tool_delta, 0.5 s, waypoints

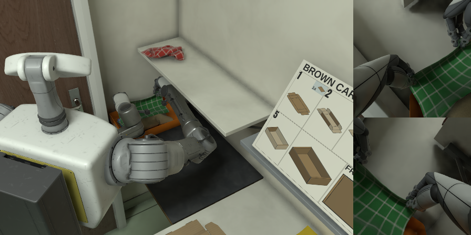R -105 989 1398, -33 81 48, -46 -58 67, 0, tips 17 40 136, 25 54 136, 6 53 136, -11 51 132. L -263 1000 1292, -21 83 51, 32 55 -77, 0, tips 19 -54 133, 25 -69 135, 7 -68 135, -11 -64 132. Base. Camera 1108, 0 64 77, 100 1 0

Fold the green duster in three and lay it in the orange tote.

R500516511506499501500t502518494i498489496m499495497 L498491508495499500500t500498500i499503500m500499500r500499500 B500500500
